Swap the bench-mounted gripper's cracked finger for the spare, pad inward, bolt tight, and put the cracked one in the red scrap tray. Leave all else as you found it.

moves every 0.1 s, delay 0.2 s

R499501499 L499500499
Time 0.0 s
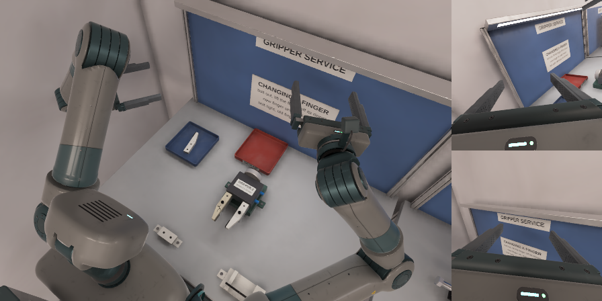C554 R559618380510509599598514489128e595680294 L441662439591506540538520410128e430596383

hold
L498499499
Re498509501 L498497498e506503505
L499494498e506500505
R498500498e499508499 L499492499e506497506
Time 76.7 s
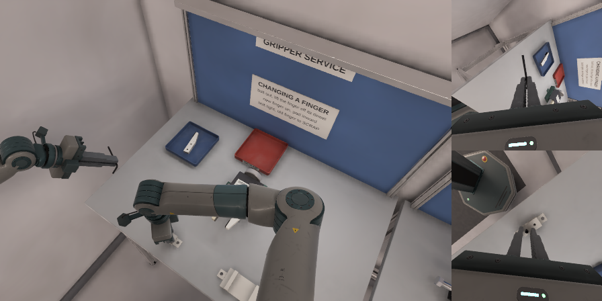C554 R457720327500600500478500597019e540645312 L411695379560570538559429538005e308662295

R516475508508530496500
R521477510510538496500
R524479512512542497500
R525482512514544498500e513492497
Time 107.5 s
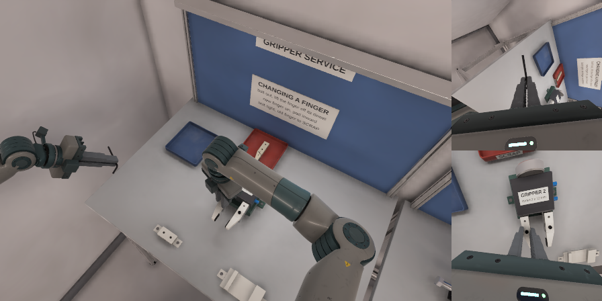C554 R498711351500600500577500436017e563653297 L411695379560570538559429538005e308662295

R499500499500429500500
R499500499500429500500
R499500499500429500500
R499499499500429500500
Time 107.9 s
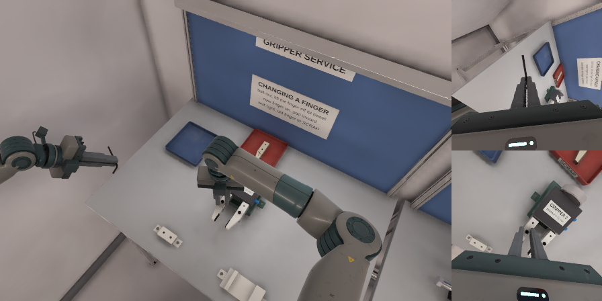C554 R498711351500600500599500514017e564648298 L411695379560570538559429538005e308662295

R499500499500429500500
R499500499500428500500
R499500499500428500500
R499500499500429500500
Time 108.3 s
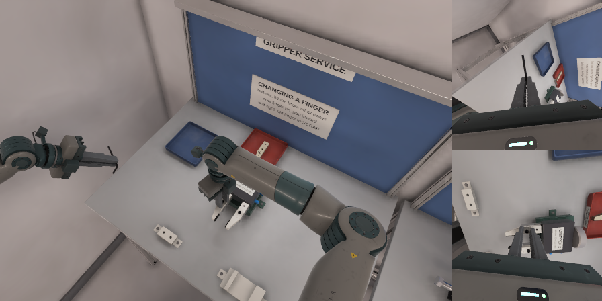C554 R498710351500600500557500582017e565644299 L411695379560570538559429538005e308662295

R499500499500429500500
R499500499500429500500
R499500499500429500500
R499499499500429500500
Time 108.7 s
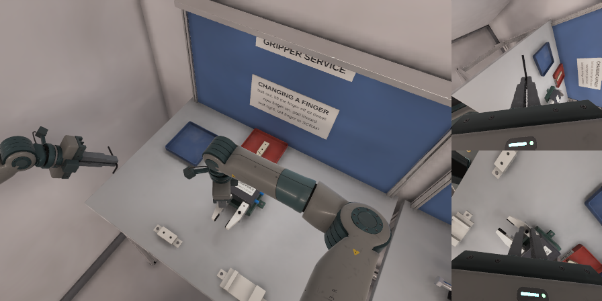C554 R498710351500600500477500597017e566640300 L411695379560570538559429538005e308662295

R499500499500429500500
R499500499500428500500
R499500499500428500500
R499499499500429500500
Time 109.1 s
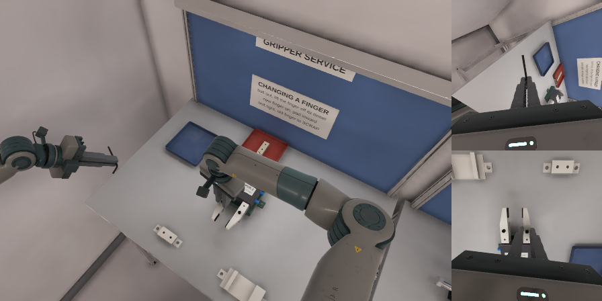C554 R498710351500600500413500548017e566637300 L411695379560570538559429538005e308662295

R499500499500429499500
R499500499500433499500
R498500499500452500500
R499500499500478500483
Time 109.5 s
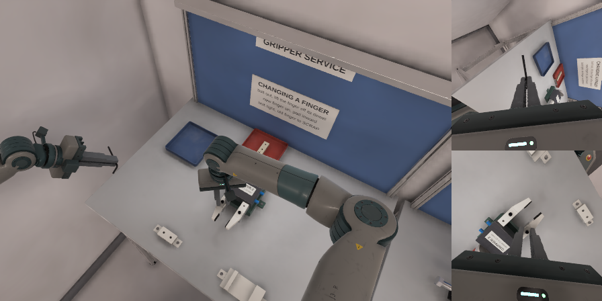C554 R498710351500600500405500469017e566634301 L411695379560570538559429538005e308662295

R499501499500514500500
R499501499500543500500
R499501499500561500500
R499501499500569500500
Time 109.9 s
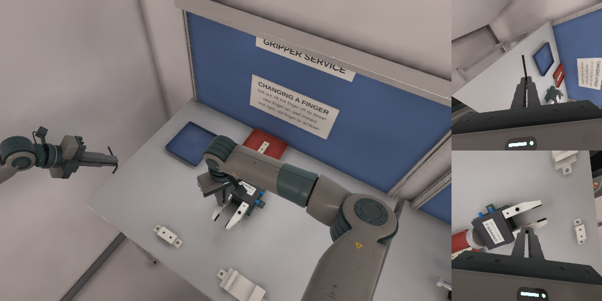C554 R498710351500600500405500468008e566634301 L411695379560570538559429538005e308662295

R499501499500571500500
R500501499500571500500
R500501499500571500500e498506500
R500501499500571500500
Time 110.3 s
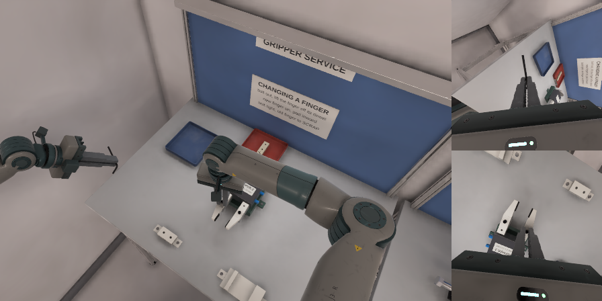C554 R498710351500600500411500547008e566637300 L411695379560570538559429538005e308662295

R500501499500571500500
R500501499500571500500
R500501499500571500500
R500501499500572500500
